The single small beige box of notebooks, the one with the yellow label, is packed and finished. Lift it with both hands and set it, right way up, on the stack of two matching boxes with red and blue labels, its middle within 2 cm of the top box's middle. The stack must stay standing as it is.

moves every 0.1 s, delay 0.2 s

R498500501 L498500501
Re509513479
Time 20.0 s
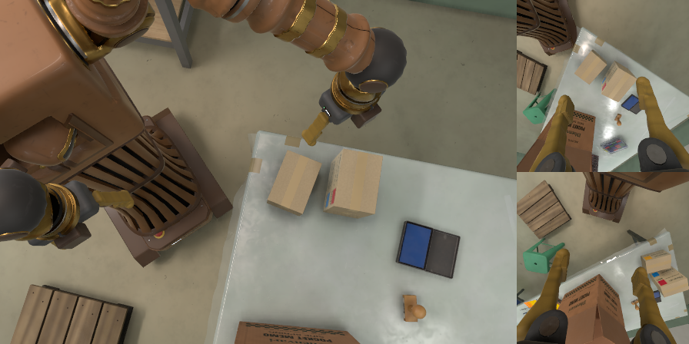C578 R437655261500600499583501555100e368565254 L535662305499600499583501555100e470566319

Re509521464
Re510530450
Re511537444
Re513542444
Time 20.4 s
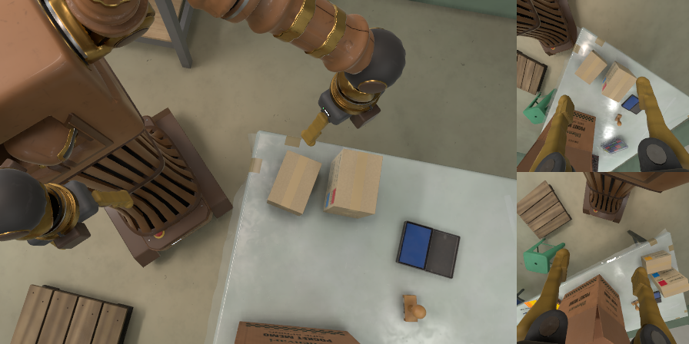C578 R437655262499600499583501555100e368566251 L535662305499600500583501555100e470566319

Re514546447
Re516550451
Re517554455
Re518558460
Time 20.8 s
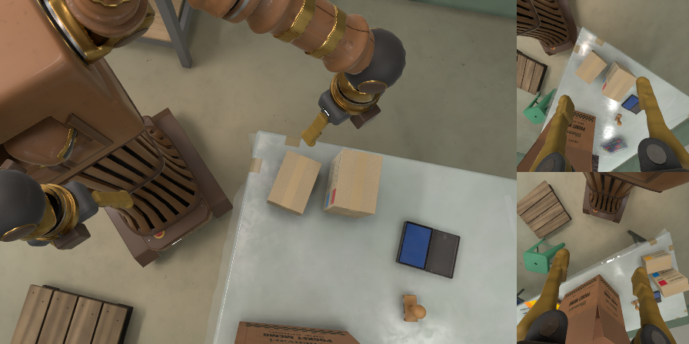C578 R437654262500600499583501555100e371580231 L535662305499600499583501555100e470566319

Re519560465
Re520563470
Re521564476
Re522564482
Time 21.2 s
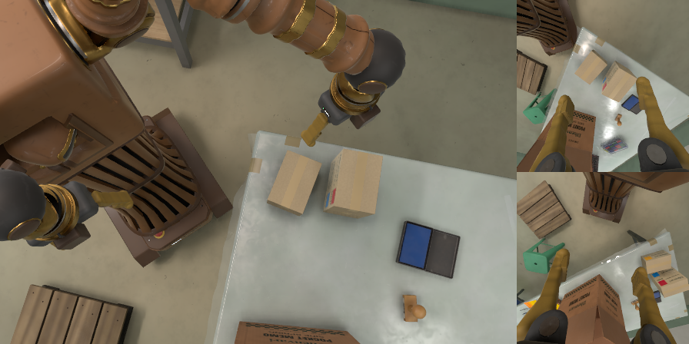C578 R437654261500600500583500555100e376597219 L535662305499600499583501555100e470566319

R501502503500500499460e521563487 L499500501500501500500
R505508505501500497460e518556492 L498504500498503500500
R511517507502499494460e511545494 L496511498497506499500
R520530511504499490460e504538494 L494521495494511499500
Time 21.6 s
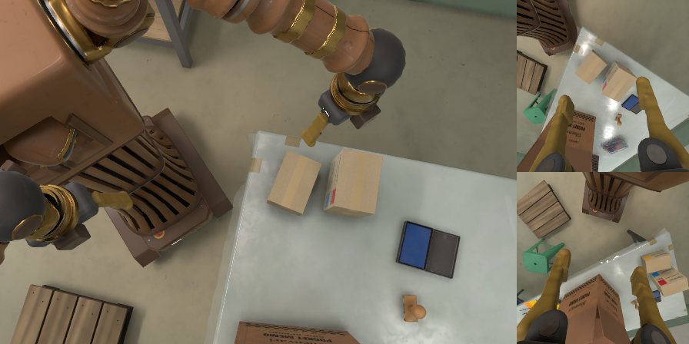C578 R438655262501600500583499555081e383616215 L535662304499600499584501554100e470566319

R528540514505499486460e502541494 L493528493493516499500
R535549517507499482460e501546495 L492534491491519499500
R538552518507499480500e499551495 L492536489490520498500e526511502
R539554519508498479500e496553497 L490538489489521498500e539519513
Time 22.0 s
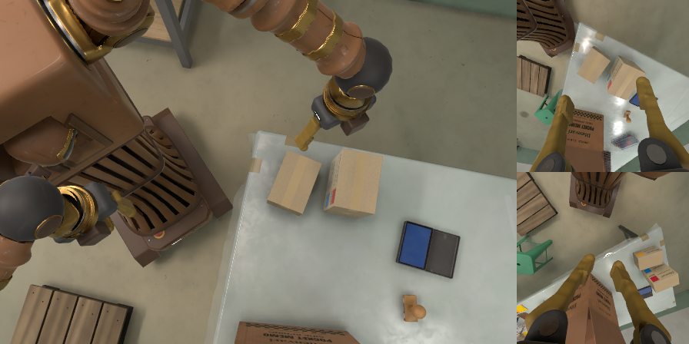C578 R445665264512599505582488555018e385625214 L534669302499600493590503543100e473566322

R538554518508498479500e495555499 L490538489490521498500e542523515
R539554518508498479500e493555501 L490538489490521499500e546526519
R539554519508498479500e492556505 L491538490490521499500e545530514
R538554518508499479500e491557508 L490537489489521499500e544534512
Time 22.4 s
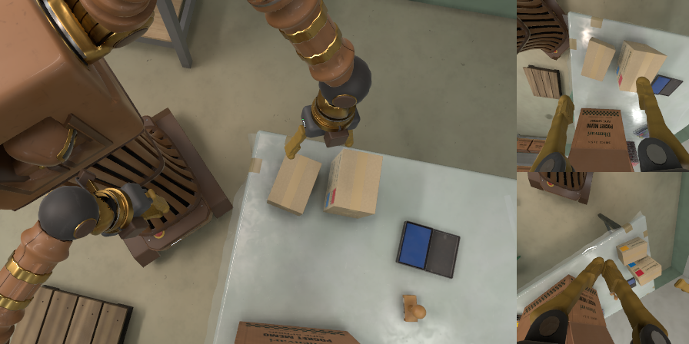C578 R460686270537592515575462554000e385645214 L530684297497598481599506516100e486570332

R538554517508499479500e490558512 L490537489489521498500e544537511
R538554518507499479500e490558516 L490537490489521498500
R538554518507498479500e491556521 L490538490490521498500
R537554518507498479500 L491538490490520498500
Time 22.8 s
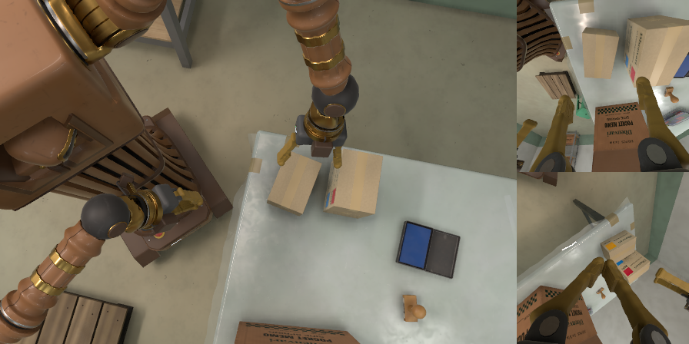C578 R474704276557579523563440550000e384664218 L527698293492595470599505490100e500580341

R536553517508498479500 L491539491491519498500
R535552517508499480500 L493542494492515499500
R531548516507499481500 L495542497494511499500
R524537513505499485500 L497537499
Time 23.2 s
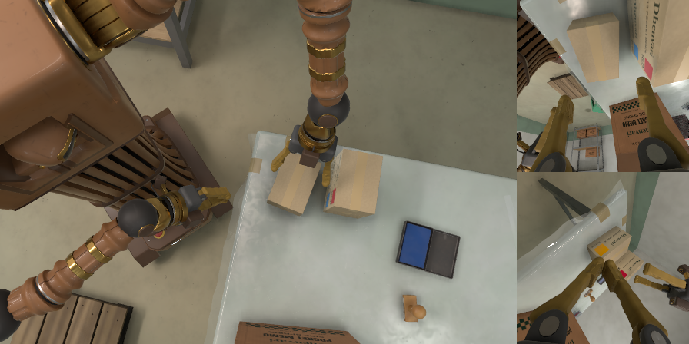C578 R487722281573562530546424545000e382682228 L524711289486592463594501467100e511595346

R515525509503499489500 L498527501498503499500
R507513505 L498514501
hold
R499501503500500499500
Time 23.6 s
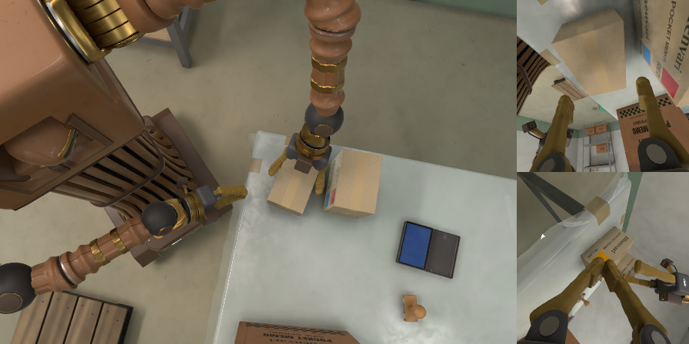C578 R494732284580550534535416542000e381690235 L523722288484591461592500462100e516604347

hold
hold
hold
L500499503
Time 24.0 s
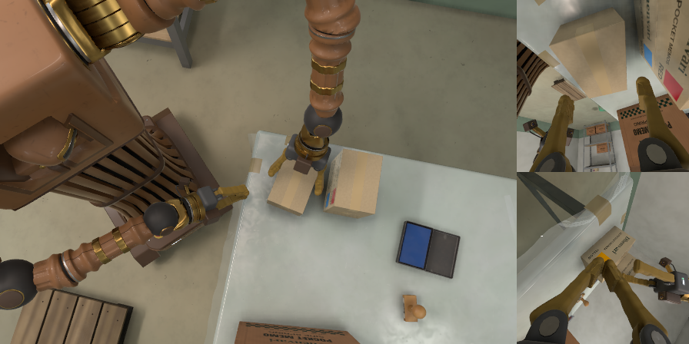C578 R495733284581549534533416542000e381692237 L523723288484590460592500461100e517606347

R497499503
R496499504
R496499505
hold
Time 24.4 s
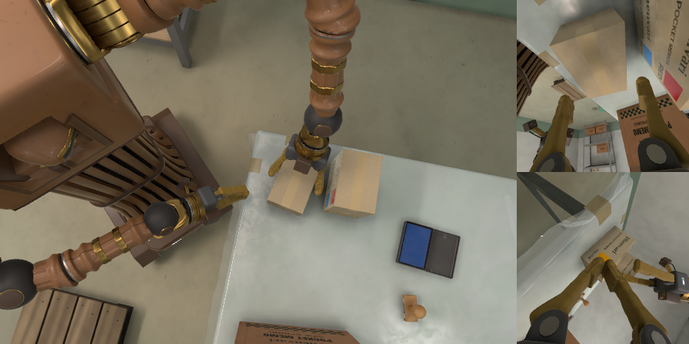C578 R494733284581549534533416542000e381692237 L523723288484590460592500462100e517606347

hold
hold
R502501503 L499502501
R506502504 L499507500
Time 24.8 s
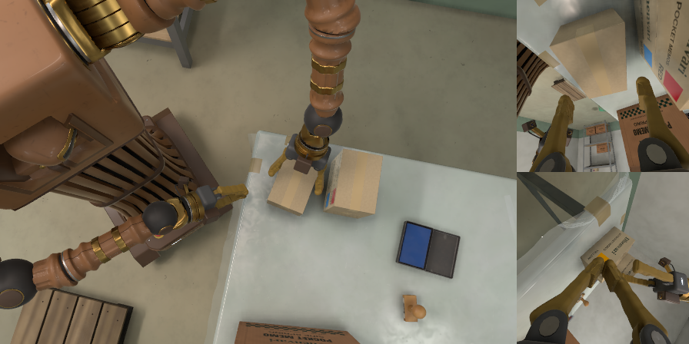C578 R494733285581549534533416542000e381692237 L523723288484590460592500462100e517606347

R514505505500499500500 L499515498
R519508506 L499522497500499500500
R522508505 L499524498
R520506504500499500500 L499522499
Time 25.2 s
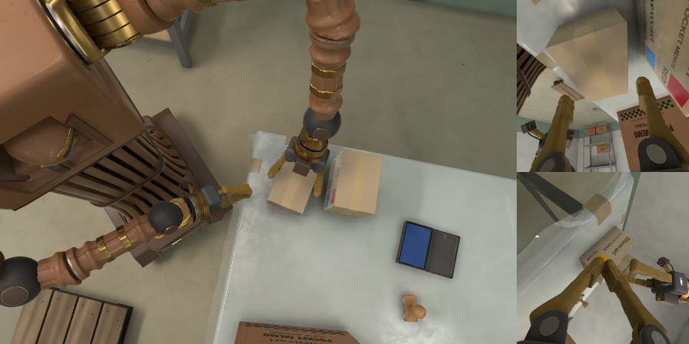C578 R497734285581548534533416542000e383691238 L523726287484590461592500461100e518608347

R515503502 L499516501
R509500502 L499510502
R502499502 L499505502
hold
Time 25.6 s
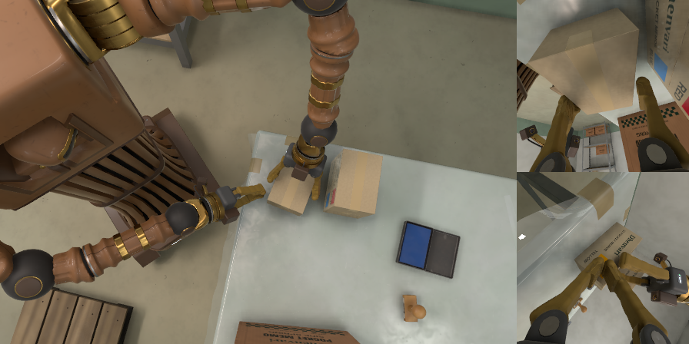C578 R505736285580548535533415542000e392687242 L523734286484590461593500462100e520615345

L500499502
hold
L500498502500500500474
R495499506
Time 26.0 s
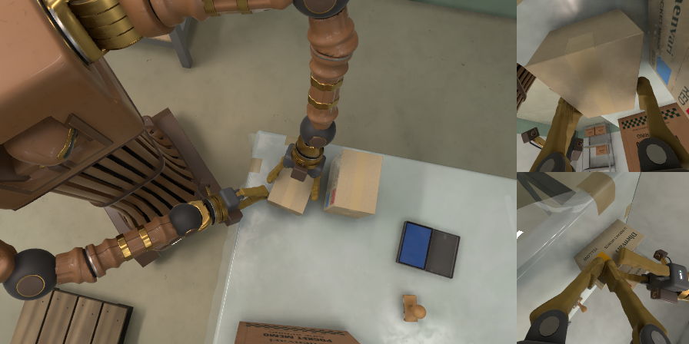C578 R507736284581548535533415542000e394685242 L523735286484590460593500462100e520617345

hold
hold
hold
hold
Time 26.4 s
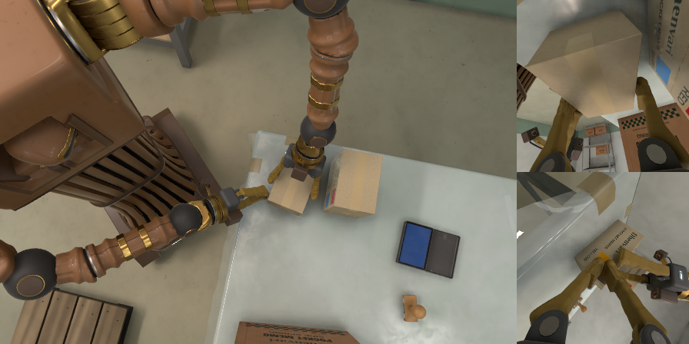C578 R507736284580548535533415542000e394685242 L523735286484590460593500462095e520617345

R496497505 L500497502
R497492505 L500492502
R498484504 L500483502
R498471504501501499500 L500468502
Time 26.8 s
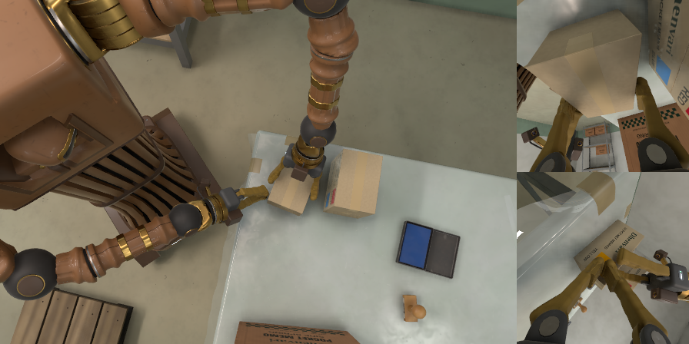C578 R507736284580548535533415542000e394684242 L523735286484590460593500462095e520617345

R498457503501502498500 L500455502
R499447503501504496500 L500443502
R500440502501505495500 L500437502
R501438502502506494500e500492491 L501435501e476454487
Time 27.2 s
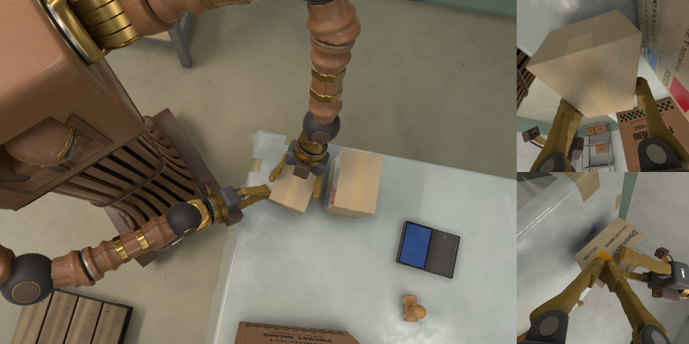C578 R508724283582547533532414541000e392684239 L523722286484590460593500462095e517606347

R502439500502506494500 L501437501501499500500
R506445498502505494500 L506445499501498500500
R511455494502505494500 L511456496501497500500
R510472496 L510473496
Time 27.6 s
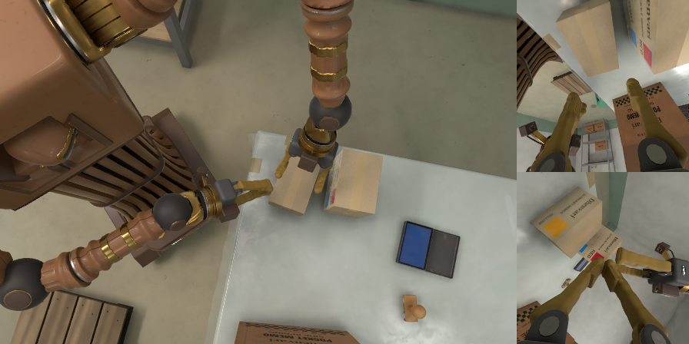C578 R509704283587540527529412537000e392683238 L524702286485590460593500464074e507589348

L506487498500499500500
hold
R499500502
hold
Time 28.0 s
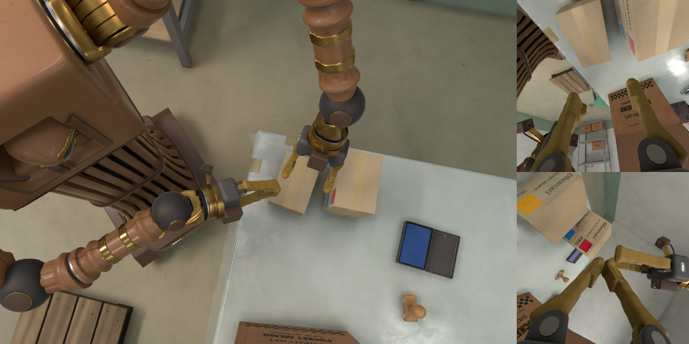C578 R512696281589537525527410535000e393682238 L527695284485591460594500465074e504585347

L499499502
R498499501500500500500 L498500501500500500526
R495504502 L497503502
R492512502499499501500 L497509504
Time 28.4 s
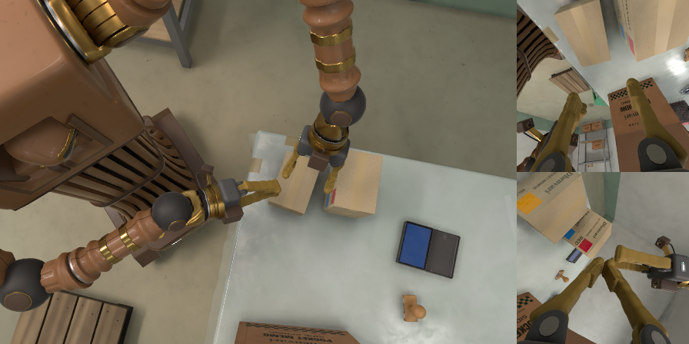C578 R512696281590537525527410535000e393682238 L527695284485590460594500465074e504585347

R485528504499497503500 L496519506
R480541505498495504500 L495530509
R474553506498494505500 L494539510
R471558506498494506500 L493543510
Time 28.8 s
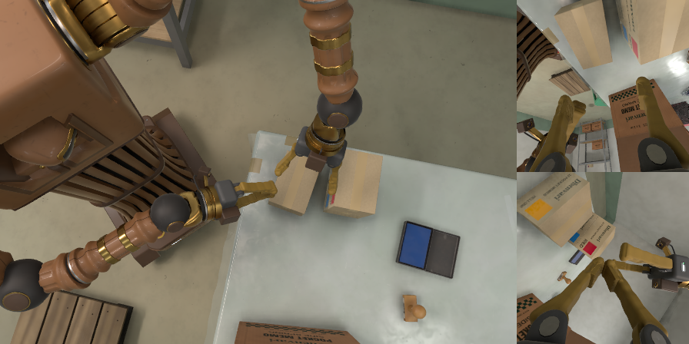C578 R509704281588539527528411536000e390684237 L526701285485590460594500465100e507589347

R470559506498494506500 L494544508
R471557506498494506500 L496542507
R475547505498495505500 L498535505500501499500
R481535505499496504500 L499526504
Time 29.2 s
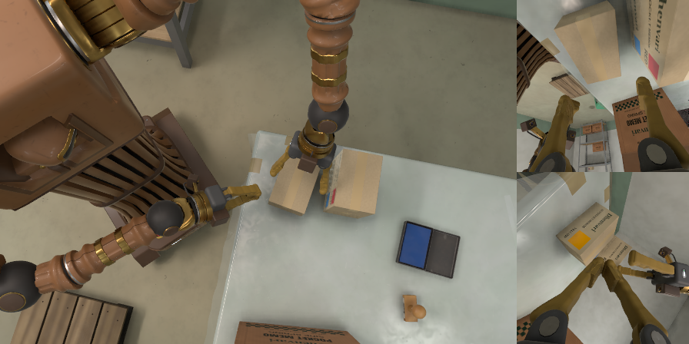C578 R501721282584544531531413540000e385688237 L524714287485590460594501465100e512597347

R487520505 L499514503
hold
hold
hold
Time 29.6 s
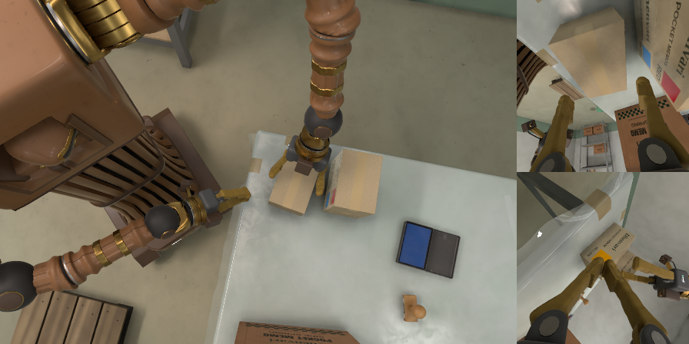C578 R495732282581548534533415542000e382691236 L524723288485591461593500464100e517606347

L500499502
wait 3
L499498504
L499497504
hold
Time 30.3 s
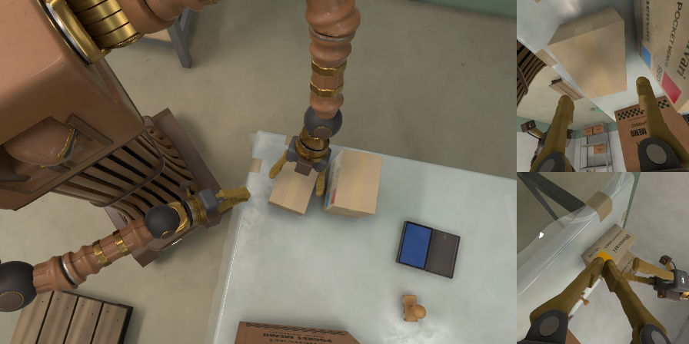C578 R495733283581548534533415542000e382691236 L524723287485591460593500464100e517606347

hold
hold
R501501504 L499503501
R506503505 L499508500
R513506507 L499516499500499500500
